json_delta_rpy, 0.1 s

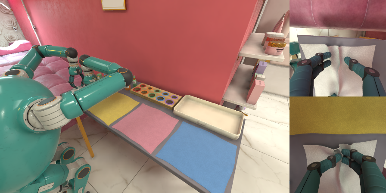R 413 3 15, 0 0 -100, -100 0 0, 0, tips 0 1 141, 12 17 145, -12 15 145. L 403 179 30, -10 -1 -99, 99 0 -10, 32, tips 0 25 145, 12 -24 146, -12 -24 146. Base. Camera 14 -749 503, 65 52 -55, 61 -79 -2

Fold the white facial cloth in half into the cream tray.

{"left": {"position": {"x": -1.2, "y": 0.2, "z": -3.6}, "rotation": {"roll": 0.1, "pitch": 1.0, "yaw": -0.1}}}
